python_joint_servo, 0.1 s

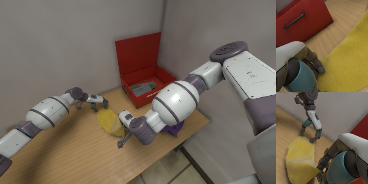R joints 95 34 -127 139 9 -78 110, 435 -10 948, 17 6 -98, 94 29 18, 0, tips 21 52 151, 31 69 154, 6 66 153. L joints 51 39 -56 80 85 -57 -51, 696 174 821, 1 -1 -100, -31 95 -1, 48, tips 21 -24 153, 30 -92 154, 6 -92 155. Torso joints 563. Base. Head -12 45. Camera 114 -17 1546, 69 -15 -71, -21 -98 0
right.servo_j([1.660, 0.600, -2.224, 2.423, 0.150, -1.367, 1.923])
right.gripper.move(0.000)
right.move_thumb(0.021, 0.052, 0.151)
right.move_index(0.031, 0.069, 0.154)
right.move_middle(0.006, 0.066, 0.153)
left.servo_j([0.897, 0.689, -0.978, 1.389, 1.475, -0.997, -0.886])
left.gripper.move(0.048)
left.move_thumb(0.021, -0.024, 0.153)
left.move_index(0.030, -0.092, 0.154)
left.move_middle(0.006, -0.092, 0.155)
torso.move(0.563)
base.move(0.000, 0.000, 0.000)
head.move(-0.211, 0.786)

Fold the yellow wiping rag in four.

right.servo_j([1.664, 0.600, -2.222, 2.424, 0.152, -1.367, 1.922])
right.move_thumb(0.024, 0.074, 0.142)
right.move_index(0.029, 0.052, 0.147)
right.move_middle(0.006, 0.061, 0.150)
left.servo_j([0.895, 0.687, -0.977, 1.384, 1.478, -0.994, -0.892])
left.gripper.move(0.045)
left.move_thumb(0.022, -0.028, 0.153)
left.move_index(0.030, -0.090, 0.155)
left.move_middle(0.005, -0.091, 0.154)
